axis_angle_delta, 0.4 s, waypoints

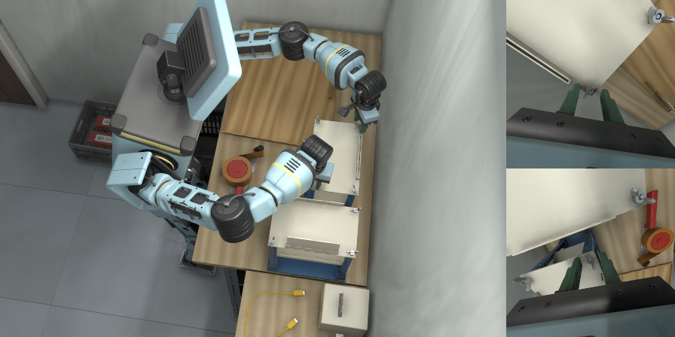R 490 -103 270, 0 1 -100, -100 5 0, 34. L 610 142 277, 1 0 -100, -48 88 -1, 38. Base. Camera 507 -849 1778, -12 45 -89, 98 22 -2

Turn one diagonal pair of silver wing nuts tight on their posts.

right position: 0.0 0.0 0.6; rotation: 0.00 0.00 1.00 48.2; gripper: 3.8
left position: 0.0 0.0 1.4; rotation: -0.12 0.08 0.99 50.7; gripper: 4.2
base: 0.0 0.0 0.0
